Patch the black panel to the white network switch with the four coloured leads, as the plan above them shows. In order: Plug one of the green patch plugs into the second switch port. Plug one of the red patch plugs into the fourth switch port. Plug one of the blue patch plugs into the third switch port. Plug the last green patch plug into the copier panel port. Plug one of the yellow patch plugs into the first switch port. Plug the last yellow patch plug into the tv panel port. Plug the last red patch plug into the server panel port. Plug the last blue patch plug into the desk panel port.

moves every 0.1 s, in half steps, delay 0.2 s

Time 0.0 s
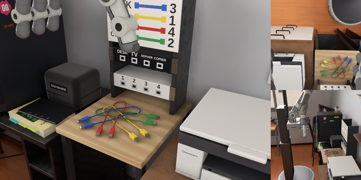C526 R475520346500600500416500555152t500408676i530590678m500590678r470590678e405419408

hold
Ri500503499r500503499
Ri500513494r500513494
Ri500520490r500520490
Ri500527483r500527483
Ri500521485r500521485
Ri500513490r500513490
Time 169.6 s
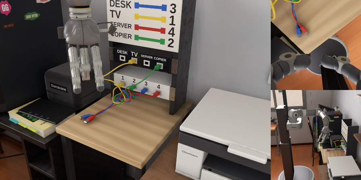C526 R459575432499600498527498404017t500479658i530625657m500519660r470624657e367507470

hold
hold
Re502490500
Re500478502
hold
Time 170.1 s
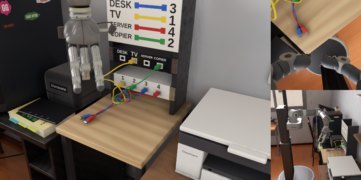C526 R459575432499600498527498404017t500479658i530625657m500519660r470624657e367507470

Re502484500
hold
hold
hold
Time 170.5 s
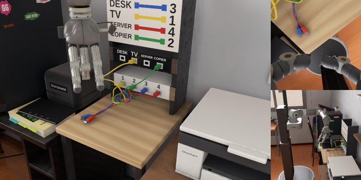C526 R459575433499600498527498404017t500479658i530625657m500519660r470624657e367503471

hold
Re502478500
hold
hold
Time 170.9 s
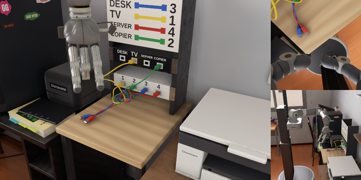C526 R459575433499600497527498404017t500479658i530625657m500519660r470624657e367503471

hold
hold
hold
Re515382492
Re536282470
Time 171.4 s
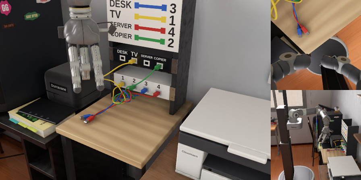C526 R458575433499600497527498404017t500479658i530625657m500519660r470624657e367500471

Re535314459
Re527360458
Re525392462
Re524428468
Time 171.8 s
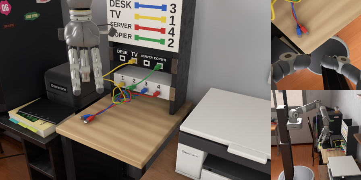C526 R459576432499600498526498403017t500479658i530625657m500519660r470624657e372475467

Re522438467
Re524440464
Re527444462
Re527448462
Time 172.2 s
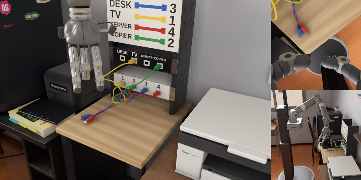C526 R458575433499600498527498404017t500479658i530625657m500519660r470624657e378456459

Re529452460
Re529454458
Re530458456
Re530462456
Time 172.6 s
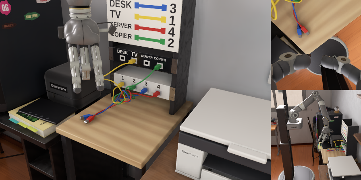C526 R458575433499600497527498404017t500479658i530625657m500519660r470624657e384444451

Re527466458
R500500500e527470458
Re527474458
Re527476460
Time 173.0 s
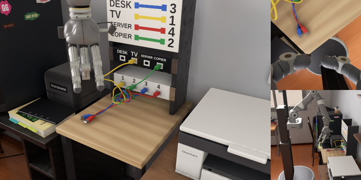C526 R458575433499600497527498404017t500479658i530625657m500519660r470624657e390435441

Re524478464
hold
hold
hold
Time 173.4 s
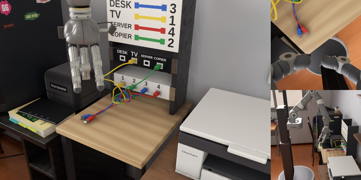C526 R459575433499600497527498404017t500479658i530625657m500519660r470624657e396430433

R500500500
hold
R500502500500498500500
R498510502500490500500
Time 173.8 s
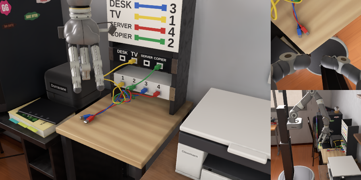C526 R458575433499600497527498404017t500479658i530625657m500519660r470624657e397429432

R495522503498478498500
R493542503499460496500
R487560506497442495500
R485572508497430493500
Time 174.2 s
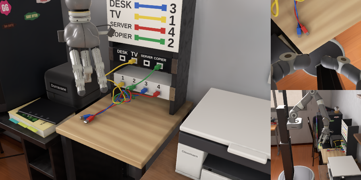C526 R458579433501600497539497408017t500479658i530625657m500519660r470624657e398430433

R485580508499426492500
R488578508501432492500
R492576509501444494500
R496572510501460496500
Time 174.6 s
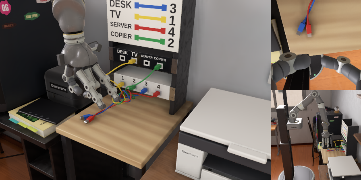C526 R455595435507600497580492440017t500479658i530625657m500519660r470624657e406436434

R500566510503472496500
R501550506502482498500
R504530503502492500500
R502514502
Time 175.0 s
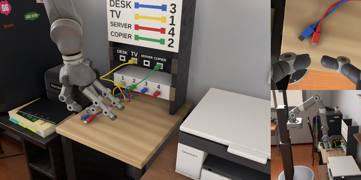C526 R454611437510599499593490466017t500479658i530625657m500519660r470624657e419446431

hold
R500498500500500498500
hold
hold
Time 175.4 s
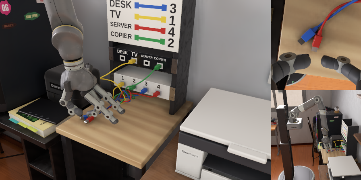C526 R455614437510599500594491467017t500479658i530625657m500519660r470624657e423449431

R500512500
R500524500498502498500
R502532502499504496500
R501534506499504496500
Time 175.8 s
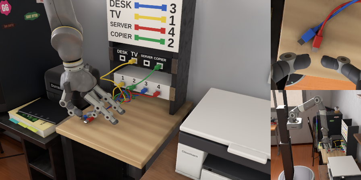C526 R454615437511599500594490467017t500479658i530625657m500519660r470624657e423450431

R503524507
R505512507
R503504505
hold
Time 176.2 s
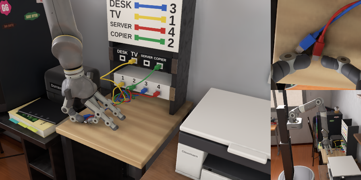C526 R455621438513599499593487465017t500479658i530625657m500519660r470624657e425456434

Rt500503500m500496500
Rt500504500
Rt500504500m500495500
Rt500499500m500500501
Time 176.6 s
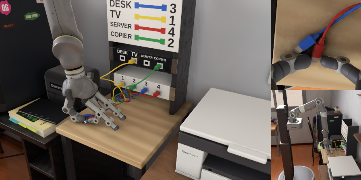C526 R455621439513599499593487466013t500480658i530625657m500517660r470624657e425457434

Rt500502498i500497502m500495497r500498502
Rt500505497i500493506m500490494r500494505
Rt500508495i500493506m500486492r500493506
Rt500506497i500492506m500491495r500492506
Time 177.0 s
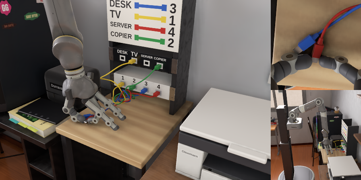C526 R455621439513599499593487465009t500482657i530623658m500514659r470623658e425457434

Rt500507497i500492506m500490496r500492506
Rt500507497i500492505r500492506
Rt500508497i500492505m500490496r500492505
R500502500t500509496i500492505m500488494r500492505
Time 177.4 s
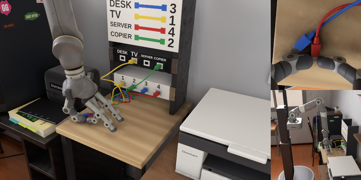C526 R455621439513599499593487465005t500483657i530613666m500512658r470614665e425457434

Ri500492505r500492505
Rt500509495i500492505m500487493r500492505
R501498494i500491504r500491504
R500494486500502500500
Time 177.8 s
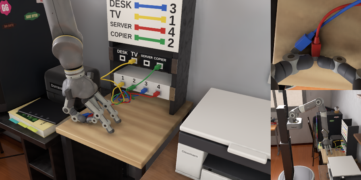C526 R455621439513599499593487465005t500484657i530603672m500512659r470604672e425456434

R497492471498506500500i500495502m500487493r500495502
R496492455498510500500
R493492444498512500500
R494496438498514502500
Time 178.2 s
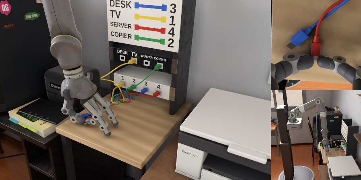C526 R455620434513599498592487463005t500484657i530595676m500512659r470596676e425455432

R496498442498514502500
R496500453498514502500
R506504477498514502500
R515508505498512502500
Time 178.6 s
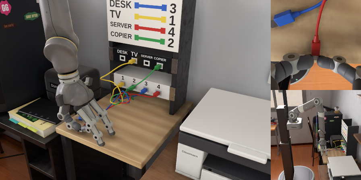C526 R454619421512599495588487454005t500484657i530594676m500512659r470595676e430453425

R519510517498510500500
R515508519498508500500
R510504512
hold
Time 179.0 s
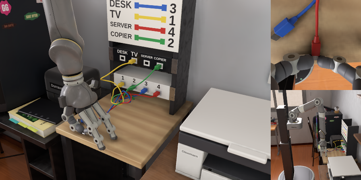C526 R457621422511599493583487446005t500484657i530594676m500512659r470595676e430455427

hold
hold
hold
hold
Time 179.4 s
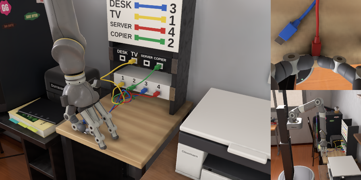C526 R457621423511599492583487445005t500484657i530594676m500512660r470595676e428456430

hold
hold
R505500495500498500500
R512500488498496502500
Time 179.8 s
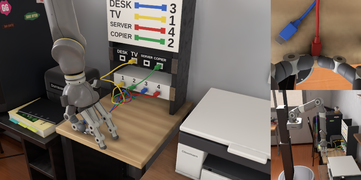C526 R457621423511599492583487445005t500484657i530594676m500512660r470595676e428456430

R520500479498492502500
R524500476497490504500
R524502480497492504500
R516504489498494502500t500506497m500489495
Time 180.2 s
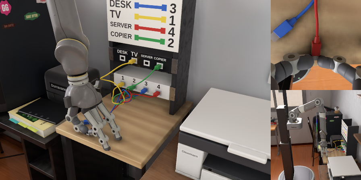C526 R461621420510599492585487449005t500484657i530594676m500512660r470595676e429456429

R507504495t500502499m500496498
R503504496t500499500m500501500
Rt500498500m500502500
Rt500496500m500504500
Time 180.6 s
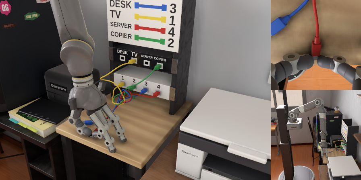C526 R463621417509599491587488453005t500484657i530594676m500512660r470595676e430457428

Rt500495500m500505500
Rt500495500i500507496m500506500r500514493
Ri500518491r500520489
Rt500498501i500529481r500520488
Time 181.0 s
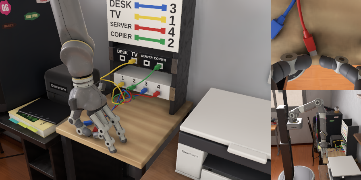C526 R464621417510599491587487453013t500480657i530595676m500517659r470595676e430458428

Ri500518488r500516489
Ri500511491r500510492
R501502504495502503500r500506494
R506502511488506508500i500503497r500504497
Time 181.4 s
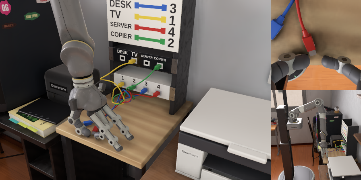C526 R464621417509599491587488452019t500478657i530620660m500520660r470620662e430458428

R510502522482510513500e443546588
R513500529475512516500i500501499
R513500529473512518500t500499501
R513500529473512518500
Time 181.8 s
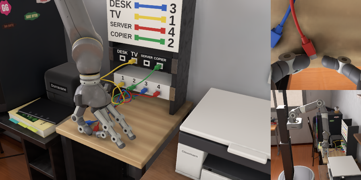C526 R465621420501598481585489449019t500478657i530624657m500520660r470625657e423463439

R510500522477510514500
R508502514484506509500
R505502507491502505500
hold
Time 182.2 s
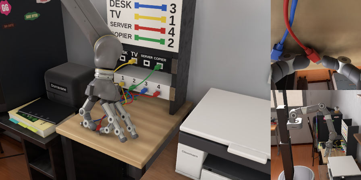C526 R467621425487593465582490444019t500477658i530624657m500520660r470625657e416477451

hold
Rt500499501
Rt500498501m500501501
R500500502509498495500
R503500505520494491500
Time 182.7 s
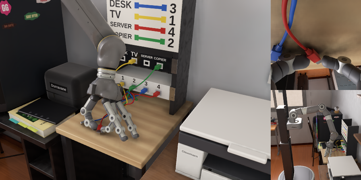C526 R467621425486592462582490444019t500477658i530624657m500520660r470625657e416480452

R507498509528490489500t500498501m500501500
R510498514533488487500
R511498518526488488500t500500499
R512498522520490491500
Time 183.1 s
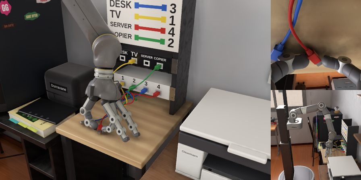C526 R468621427492596474584492446021t500476658i530624657m500521660r470625657e418473448

R512500522515492492500
R509500516511494494500
R507500509507496497500
hold
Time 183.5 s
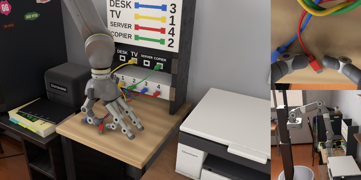C526 R471621432501599490588494452022t500476658i530624657m500521660r470625657e424465440

hold
hold
Rt500500501
R500500502500498500500m500499500
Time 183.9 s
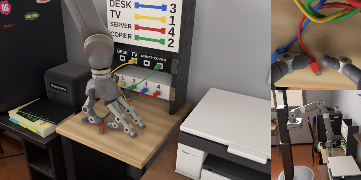C526 R472621433502600493589495454022t500476657i530624657m500521660r470625657e425464438

R499502506500486498500t500503499i500499502m500495498r500498501
R499504508498478498500t500506497i500495504m500490495r500495505
R497502506498484498500t500509496i500493506m500486493r500493506
Rt500500501i500502498m500503502r500502498
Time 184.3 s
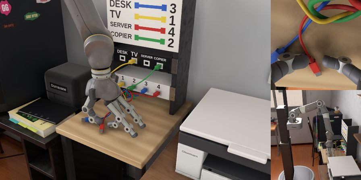C526 R472621433503600493591494458020t500477658i530624657m500520660r470624658e425464438

R500500500
Rt500500502m500505504
Rt500502500i500500501m500495499r500501500
Rt500504498i500495504m500490496r500495504
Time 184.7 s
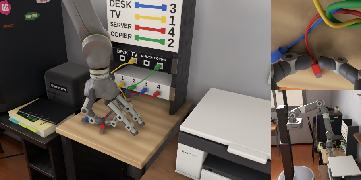C526 R471621434505600493593493465012t500480657i530623658m500516659r470622659e425464438

Rt500502499i500493506m500495498r500493506
R500500498t500501501i500502498m500503502r500502498
R499500494496502501500m500506503
R496500489492504501500m500504502
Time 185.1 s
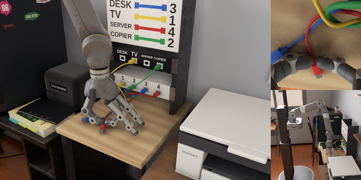C526 R472621434505600493593493465005t500483657i530620661m500510657r470620661e425464438

R492500485489506502500
R492500478485510504500
R492500476481514507500
R492500478476518510500
